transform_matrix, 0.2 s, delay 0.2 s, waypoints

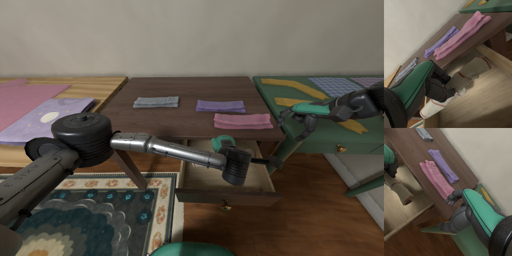R 506 -334 865, 2 1 -100, 92 40 2, 56, tips 15 11 124, 24 82 125, 6 82 125, -10 40 66, -21 39 59. L 466 -119 769, 20 -1 -98, -98 0 -20, 8, tips 16 -26 124, 22 -50 126, 3 -48 126, -12 -48 122, -28 -90 109. Base. Head 3 32. Camera 181 -19 1199, 70 6 -71, 5 -100 -3
right matrix: -0.403 0.915 0.022 0.506 0.915 0.402 0.010 -0.334 0.000 0.024 -1.000 0.865; gripper: 0.056; thumb: 0.015 0.011 0.124; index: 0.024 0.082 0.125; middle: 0.006 0.082 0.125; ring: -0.010 0.040 0.066; little: -0.021 0.039 0.059
left matrix: -0.007 -0.980 0.201 0.466 -1.000 0.005 -0.011 -0.119 0.010 -0.201 -0.980 0.769; gripper: 0.008; thumb: 0.016 -0.026 0.124; index: 0.022 -0.050 0.126; middle: 0.003 -0.048 0.126; ring: -0.012 -0.048 0.122; little: -0.028 -0.090 0.109
base: 0.000 0.000 0.000
head: 0.052 0.557

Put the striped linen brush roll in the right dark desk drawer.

right matrix: -0.415 0.910 0.024 0.507 0.910 0.415 -0.014 -0.336 -0.023 0.016 -1.000 0.868; index: 0.023 0.083 0.125; middle: 0.006 0.083 0.125; little: -0.021 0.039 0.060
left matrix: -0.007 -0.978 0.209 0.465 -1.000 0.005 -0.008 -0.117 0.007 -0.209 -0.978 0.753; gripper: 0.000; thumb: 0.016 -0.042 0.120; index: 0.020 -0.041 0.122; middle: 0.004 -0.044 0.123; ring: -0.012 -0.047 0.122
base: 0.000 0.000 -0.001
head: 0.049 0.559
